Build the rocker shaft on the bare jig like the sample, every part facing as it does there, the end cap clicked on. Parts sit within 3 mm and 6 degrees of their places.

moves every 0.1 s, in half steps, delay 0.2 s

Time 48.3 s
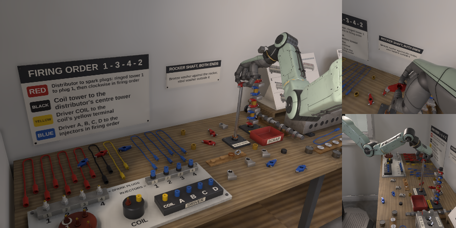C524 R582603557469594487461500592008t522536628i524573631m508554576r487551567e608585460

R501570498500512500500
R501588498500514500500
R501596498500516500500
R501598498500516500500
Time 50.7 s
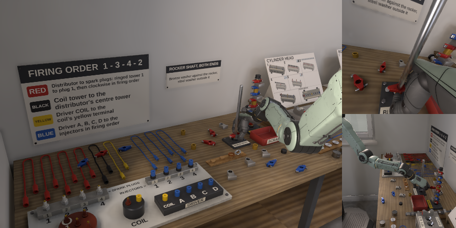C524 R582665557466594499495499600022t522528629i522585630m508553588r487549578e604604442

R547478497498502499500
R544488486498512501500
R532494470499522502500
R518500451500530500500
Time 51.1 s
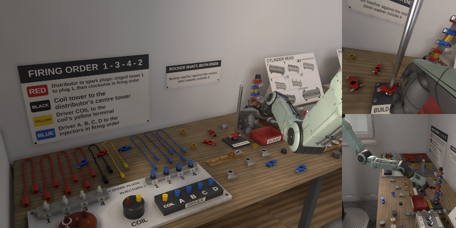C524 R591659556466594500499500600021t522528629i522585630m508553589r487549579e607605440

R504502443501534498500
R497504441500538500500
R494504442500538500500
R494504442498538499500
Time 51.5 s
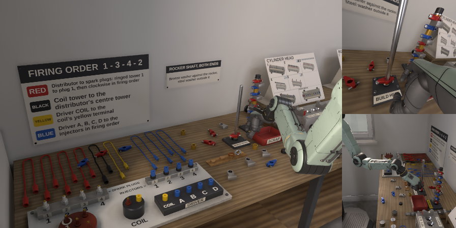C524 R593659545467594509525500597021t522528629i522585630m508553589r487549579e604615424

R494504442498538499500
R495506440500538500500
R492506441500538500500
R492506441498536499500
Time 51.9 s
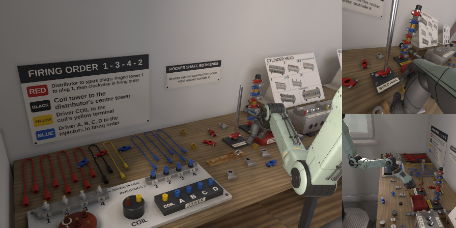C524 R593660532471594518552500585021t522528629i522585630m508553589r487549579e600621409

R492506441498536499500
R492506441498538499500
R492504443498538499500
R492504443500538500500
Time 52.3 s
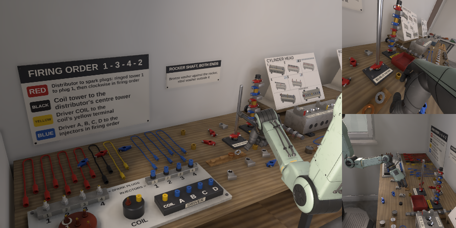C524 R592661520477594526574500567021t522528629i522585630m508553589r487549579e598624398

R492506443500538500500
R493508446498536499500
R494504450498532499500
R494504463498524499500
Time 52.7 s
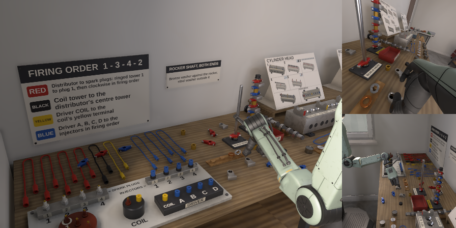C524 R591661507485594532590500543021t522528629i522585630m508553589r487549579e597625391

R497504476498516499500
R497502489498508499500
hold
hold
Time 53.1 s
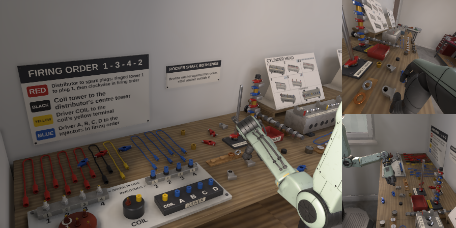C524 R590662501490594533595500530021t522528629i522585630m508553589r487549579e597625390

hold
hold
R496516513
R492532529499502502500
R489538532
